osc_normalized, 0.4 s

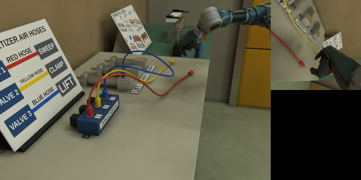R 390 -400 956, -15 -47 -87, 96 -27 -2, 19, tips 15 23 124, 15 71 125, 6 43 74, -10 40 66, -22 39 59. Base. Camera 292 835 1332, 25 -88 -41, -96 -27 -1

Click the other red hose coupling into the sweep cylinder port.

[-0.037, -0.094, -0.326, -0.188, 0.044, 0.000, 0.61, 0.000, 0.000, 0.000, 0.000, 0.000, 0.000, 0.000, 0.000, 0.000, 0.000, 0.000, 0.000, 0.000, 0.000, 0.000, 0.000, 0.000, 0.000]
